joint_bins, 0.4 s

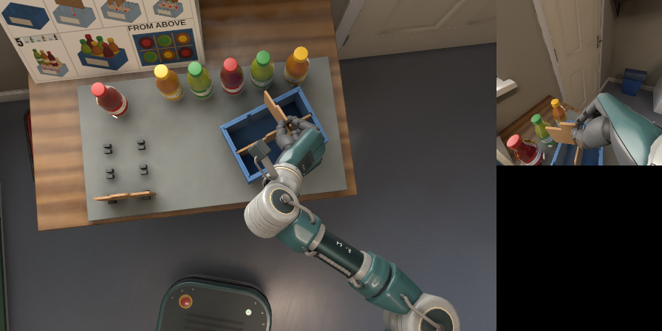R joints 76 41 -72 111 30 -91 132, 641 -106 242, 56 37 -75, 55 -83 0, 0, tips 15 38 124, 17 53 126, 6 44 66, -10 42 59, -21 40 54. Torso joints 676. Base. Camera 451 -65 1155, 10 2 -99, 16 -99 0

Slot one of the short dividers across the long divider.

124 130 124 125 122 131 133 0 128 128 128 128 128 128 128 128 128 128 128 128 128 128 128 128 128 128 128
